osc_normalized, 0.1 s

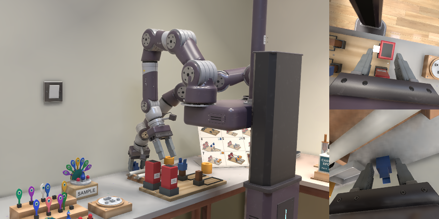R 585 38 25, 40 -14 -91, 34 94 0, 52. L 240 164 169, -49 0 -87, 0 100 0, 53. Base. Camera -815 1225 509, 71 -70 -10, -70 -71 2

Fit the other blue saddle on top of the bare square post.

[0.000, -0.002, -0.001, 0.000, 0.000, 0.000, 0.74, 0.000, 0.000, 0.000, 0.000, 0.000, 0.000, -0.12, 0.000, 0.000, 0.000]
